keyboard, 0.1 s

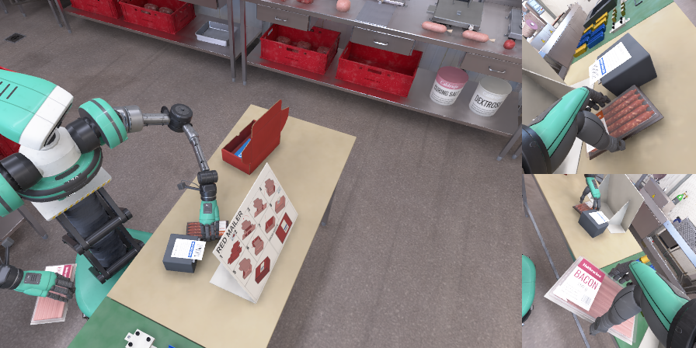R -639 1141 476, -1 100 0, 99 1 14, 96, tips 16 -15 122, 20 96 126, 4 96 125, -13 96 122, -28 90 109. L -203 1283 792, 1 100 -1, -3 1 100, 80, tips 16 0 125, 21 -96 127, 4 -94 126, -13 -94 122, -28 -93 108. Base. Camera 2119, 1 77 64, 100 -1 0

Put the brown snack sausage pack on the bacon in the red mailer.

R> d16 f3 w2 e5 x15 L> r24 w3 x15 thumb -1 0 1
